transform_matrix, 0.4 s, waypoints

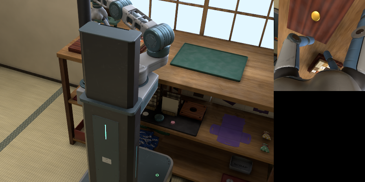R 451 381 884, -1 -4 -100, 94 -34 1, 45, tips 0 -32 157, 124 0 138, 0 32 157, -124 0 139. Base. Camera -1109 -482 1737, 75 29 -59, 38 -92 3
matrix: 0.344 0.939 -0.008 0.451 0.938 -0.344 -0.037 0.381 -0.038 0.005 -0.999 0.884; gripper: 0.045; thumb: 0.000 -0.032 0.157; index: 0.124 0.000 0.138; middle: 0.000 0.032 0.157; ring: -0.124 0.000 0.139
base: 0.000 0.000 0.000

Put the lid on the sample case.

matrix: 0.043 0.999 0.004 0.412 0.999 -0.043 -0.005 0.438 -0.005 0.004 -1.000 0.872; thumb: 0.000 -0.033 0.157
